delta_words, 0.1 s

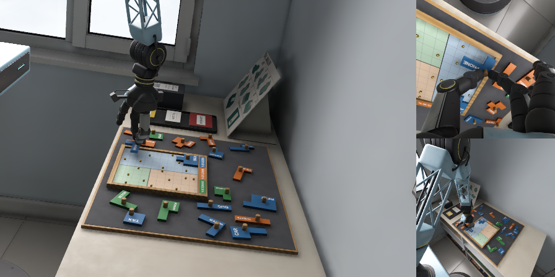R -130 630 1418, -2 100 5, -42 -6 90, 9, tips 0 -17 176, 30 105 171, 0 14 178, -30 113 167. Base. Camera 706, 6 39 92, 99 -15 0

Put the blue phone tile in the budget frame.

R down 5 ccw 1 close 9t500503499i500500500m500494498r500502499 B500500500
